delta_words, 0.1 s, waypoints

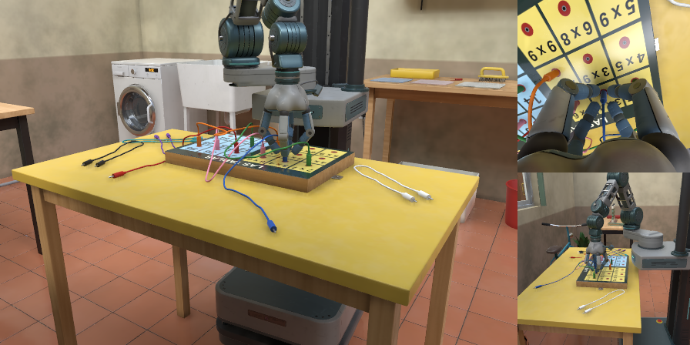R 67 281 1067, 0 100 0, -19 0 -98, 26, tips 0 -22 156, 22 0 156, 0 23 156, -23 0 156. Base. Camera 349, 0 31 95, 100 1 0

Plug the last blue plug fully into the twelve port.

R up 12 tipaway 0 open 5t500498501i503500501m500502501r498500501 B500500500
